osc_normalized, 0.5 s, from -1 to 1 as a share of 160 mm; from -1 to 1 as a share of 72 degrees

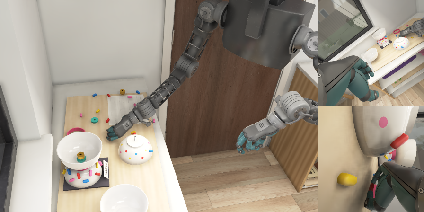R 587 -411 22, 28 -78 -56, 94 34 0, 11, tips 17 28 106, 18 64 108, 7 44 66, -10 41 59. L 518 242 313, 0 0 -100, -77 64 0, 40, tips 15 -19 125, 23 -74 125, 6 -74 125, -10 -40 66. Base. Camera 1408 492 1183, -62 -46 -63, -62 78 4

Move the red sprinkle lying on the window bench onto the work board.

[-0.002, 0.001, -0.004, 0.000, 0.000, 0.000, 0.85, 0.000, 0.000, 0.000, 0.000, 0.000, 0.000, 0.000, 0.000, 0.000, 0.000, 0.000, 0.000, 0.000, 0.000, 0.000, 0.000, 0.000, 0.000, 0.17, 0.000, 0.000, 0.000, 0.000, 0.000, 0.000, 0.000, 0.000, 0.000, 0.000, 0.000, 0.000, 0.000, 0.000, 0.000]
